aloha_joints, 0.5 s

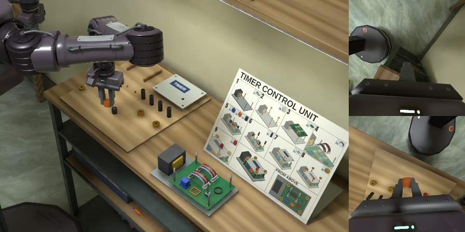R joints 96 55 -116 126 -71 -9 -41, 353 -204 117, 0 1 -100, -34 94 1, 21. L joints 110 49 -129 107 -64 6 -108, 454 251 137, 0 -1 -100, 96 29 0, 0. Torso joints 763. Base. Camera -636 -1239 1307, 59 45 -66, 61 -80 0
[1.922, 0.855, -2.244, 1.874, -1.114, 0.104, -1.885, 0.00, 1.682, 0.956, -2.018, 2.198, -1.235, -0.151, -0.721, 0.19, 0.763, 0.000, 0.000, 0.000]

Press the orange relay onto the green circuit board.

[1.921, 0.854, -2.244, 1.872, -1.114, 0.104, -1.885, 0.00, 1.714, 1.420, -2.049, 2.203, -1.279, -0.177, -1.042, 0.00, 0.763, 0.000, 0.000, 0.000]
